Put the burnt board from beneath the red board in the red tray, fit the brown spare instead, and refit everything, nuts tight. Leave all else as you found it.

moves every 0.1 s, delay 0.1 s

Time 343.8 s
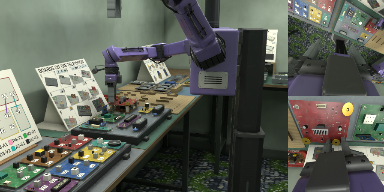C512 R463595674500600500501500400033e521542734 L475498583500600500512500599094e523475523

R500500499500419500500
R500500500500427500500e502513497
R500500500500438500500
R500500500500458500500
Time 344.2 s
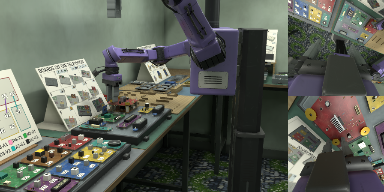C512 R463595674500600500576500435033e522546733 L475498583500600500512500599094e523475523

R500500500500477500467
hold
hold
hold
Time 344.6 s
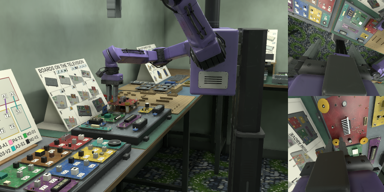C512 R463595674500600500591500458021e522547733 L475498583500600500512500599094e523475523

R500500500500503500500
R500500500500516500500e501500501
R500500500500533500500
R500500500500553500500e499492502
R501500500500568500500
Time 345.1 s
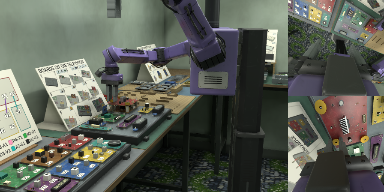C512 R463595674500600500585500447021e522547733 L475498583500600500512500599094e523475523

R501500500500577500500e499489503
R501500500500581500500
R501500500500582500500e499488503
R501500499500583500500
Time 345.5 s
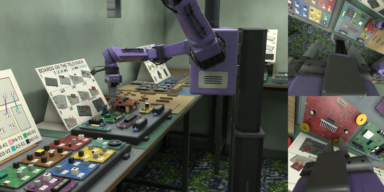C512 R463595674500600500524500403021e522543734 L474498583500600500512500599094e523475523

R501500499500583500500e498487502
R501500499500583500500
R501500499500583500500e499488502
R501500499500583500500
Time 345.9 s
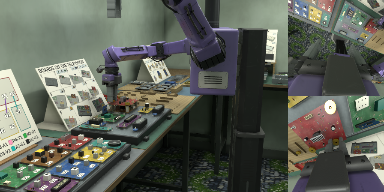C512 R463596674500600500439500420021e521539734 L475498584500600500512500599094e523475523

R501500499500583500500e499489501
R501500498500583500500
R500500498500583500500e498488500
R500500498500583500500
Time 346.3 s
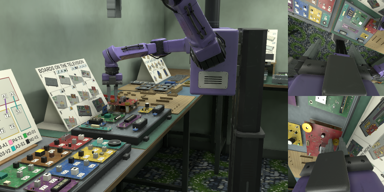C512 R463596674500600500400500498021e521535735 L475497584500600500512500599094e523475523

R500500498500582500500e498489499
R500500498500582500500
R500500499500583500500e498487499
R499500499500583500500e498486499
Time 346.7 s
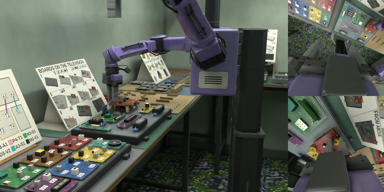C512 R463596674500600500436500576021e520531735 L475497584500600500512500599094e523475523

R499500499500583500500
R499500499500583500500e498486498
R499500499500583500500
R499500499500582500500e498486497
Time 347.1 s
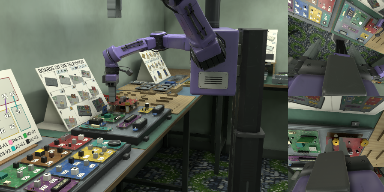C512 R463596674500600500519500598021e520526734 L475497583500600500512500599094e523475523

R499500499500574500500
R499500500500562500500e499490498
R499500500500541500500
R500500500500522500500
